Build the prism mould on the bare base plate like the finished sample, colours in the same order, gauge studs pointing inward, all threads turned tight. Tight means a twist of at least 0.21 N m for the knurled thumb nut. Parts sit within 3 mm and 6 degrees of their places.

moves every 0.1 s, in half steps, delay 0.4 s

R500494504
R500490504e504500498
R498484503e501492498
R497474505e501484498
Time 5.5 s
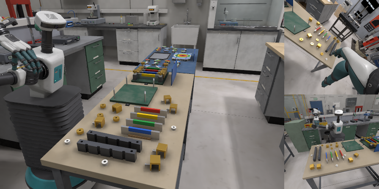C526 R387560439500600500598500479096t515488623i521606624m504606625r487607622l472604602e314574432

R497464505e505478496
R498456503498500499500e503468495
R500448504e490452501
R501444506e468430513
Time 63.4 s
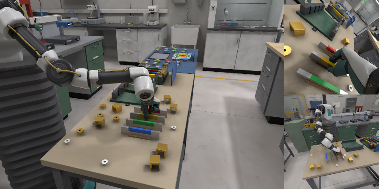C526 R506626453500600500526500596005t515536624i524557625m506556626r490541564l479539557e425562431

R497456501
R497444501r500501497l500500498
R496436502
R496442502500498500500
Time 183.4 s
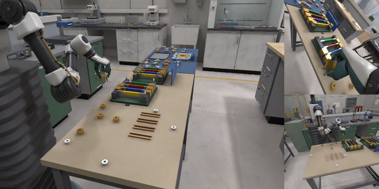C526 R444598521500600500595500532018t515524624i515569625m506545563r490542556l478541551e422583438

hold
hold
hold
hold
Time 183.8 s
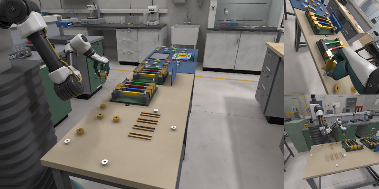C526 R442598526500600500594500535018t515524624i515569625m506545563r490542556l478541551e423583444

hold
hold
R502496513500494500500
R507498530500486500500
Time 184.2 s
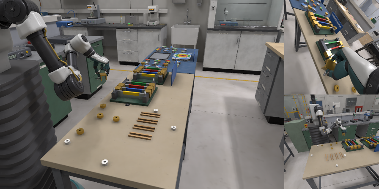C526 R443598525500600500594500535018t515524624i515569625m506545563r490542556l478541551e423582443

R517500555500472500500t502514497r500501500
R524502579500460500500
R531502602500448500500
R535504614502440501500
R535502614502438501500
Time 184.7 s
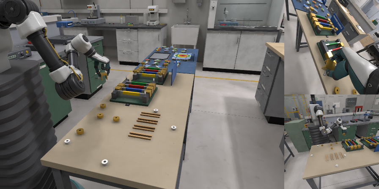C526 R443598528500600500592500539018t515524624i515569625m506545563r490542556l478541551e425582445

R532502604503438499500
R526498584503436499500
R517498560503434499500
R507494535503432499500
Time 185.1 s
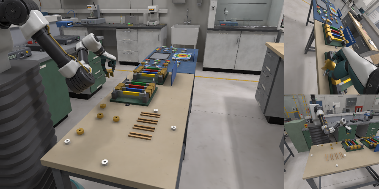C526 R450599547499600499574501568018t516524624i515569625m506545563r490543556l478541551e434576454

R501492517502430501500
R499492506502434501500
R496492502502436501500
R493492503502440501500
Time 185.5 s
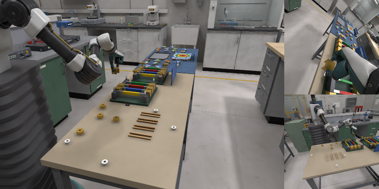C526 R456601564499600499537501593018t516524624i515569625m506545563r490543556l478541551e440571463

R495490504502442501500
R496492502500444500500
R498494499500444500500
R504494490500444500500
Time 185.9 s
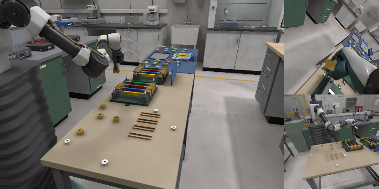C526 R456600567499600499492501600018t516524624i515569625m506545563r490543556l478541551e448563465

R511494479500442500500
R525494459500440500500
R533496443500440500500
R543496430500440500500
